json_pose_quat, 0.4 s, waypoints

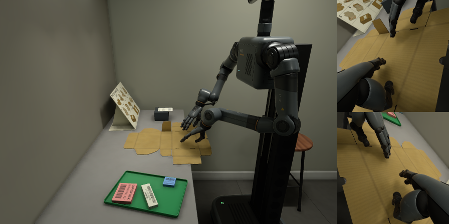R 346 -192 867, -13 -7 -99, 87 47 -14, 54, tips 25 72 103, 33 142 98, 6 144 108, -21 141 100. L 367 26 845, -10 10 -99, -77 63 14, 61, tips 25 -70 103, 33 -143 96, 6 -151 103, -22 -145 96. Base. Camera 594 1114 1462, -4 -94 -35, -100 5 -2
{"right": {"position": [0.346, -0.192, 0.867], "rotation": [0.036, -0.509, -0.858, 0.062], "gripper": 0.054, "thumb": [0.025, 0.072, 0.103], "index": [0.033, 0.142, 0.098], "middle": [0.006, 0.144, 0.108], "ring": [-0.021, 0.141, 0.100]}, "left": {"position": [0.367, 0.026, 0.845], "rotation": [0.023, 0.426, -0.902, -0.064], "gripper": 0.061, "thumb": [0.025, -0.070, 0.103], "index": [0.033, -0.143, 0.096], "middle": [0.006, -0.151, 0.103], "ring": [-0.022, -0.145, 0.096]}, "base": [0.000, 0.000, 0.000]}

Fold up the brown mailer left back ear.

{"right": {"position": [0.349, -0.178, 0.825], "rotation": [0.034, -0.506, -0.860, 0.058], "gripper": 0.057, "index": [0.033, 0.142, 0.097], "middle": [0.006, 0.149, 0.105], "ring": [-0.021, 0.143, 0.097]}, "left": {"position": [0.426, 0.104, 0.862], "rotation": [0.017, 0.300, -0.952, -0.062], "index": [0.033, -0.142, 0.097], "middle": [0.006, -0.153, 0.101], "ring": [-0.022, -0.144, 0.096]}, "base": [0.000, 0.000, 0.001]}
